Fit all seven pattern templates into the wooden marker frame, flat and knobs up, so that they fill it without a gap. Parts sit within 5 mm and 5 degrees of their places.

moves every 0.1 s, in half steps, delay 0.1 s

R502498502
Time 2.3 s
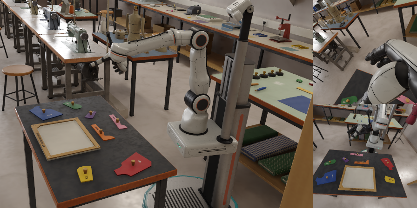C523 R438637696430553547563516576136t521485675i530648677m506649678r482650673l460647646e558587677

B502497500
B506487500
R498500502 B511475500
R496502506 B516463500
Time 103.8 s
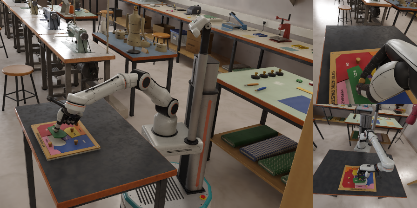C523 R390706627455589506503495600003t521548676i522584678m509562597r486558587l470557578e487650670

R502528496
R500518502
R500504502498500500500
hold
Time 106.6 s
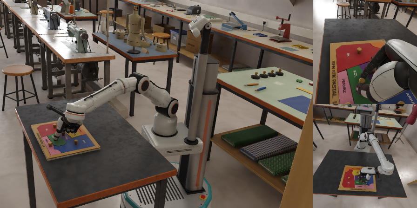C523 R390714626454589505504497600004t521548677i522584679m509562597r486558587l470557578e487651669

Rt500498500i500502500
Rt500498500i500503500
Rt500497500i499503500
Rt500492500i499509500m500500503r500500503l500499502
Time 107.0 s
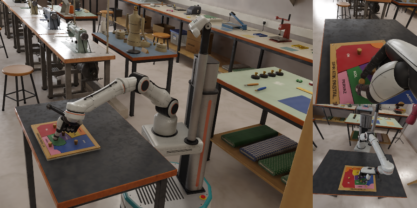C523 R390714626454589505504497600007t521546677i522586679m509562597r486558587l470557578e487651669

R502498502t500488500i499513500
Rt500491500m500500503r500500503l500500504
Rm499500503r500500503l500500502
Rm499500503r500500503l500500502
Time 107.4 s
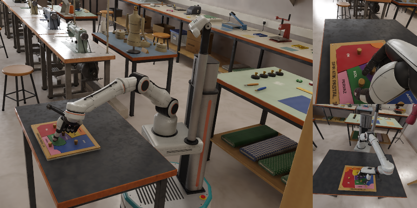C523 R390714626454589505504497600025t521534677i521599679m509562600r486558590l469556581e487651669

Ri500500499m500500503l500500502
R502496502m500500503r500499502
R502492502l501499502
R502478502
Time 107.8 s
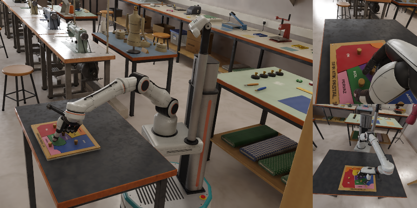C523 R390713626454589505504497600026t521534677i522599678m509562605r486557593l469556584e487651669

R504462504m500500501
R511444511
R521426517
R533416524
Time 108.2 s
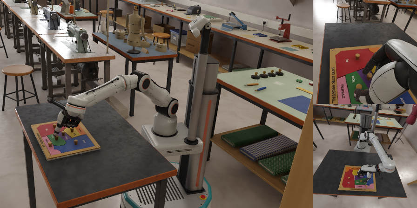C523 R392702627454589504503497600026t521534677i522599678m509562605r486557594l470555585e489647672

R540414530
R544422532
R542430532
R535448526502500500500
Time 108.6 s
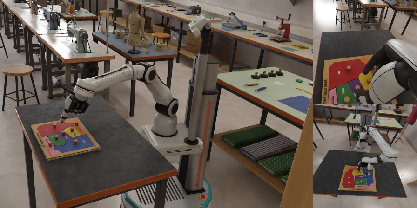C523 R401685633454589504503498600025t521534677i522599678m509562605r486557594l470555585e497636679

R523466517
R513484511
R504494506
hold
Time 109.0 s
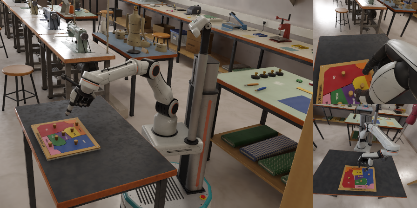C523 R404680635454589504503497600025t521534677i522599678m509562605r486557594l470555585e499634682

hold
hold
hold
hold
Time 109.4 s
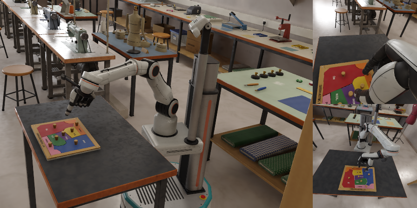C523 R404681635454589504503497600025t521534677i522599678m509562605r486557594l470555585e499634682

hold
hold
hold
hold
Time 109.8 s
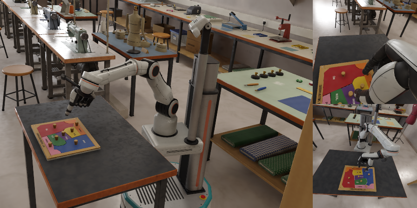C523 R404681635454589504503497600025t521534677i522599678m509562605r486557594l470555585e499634682

done
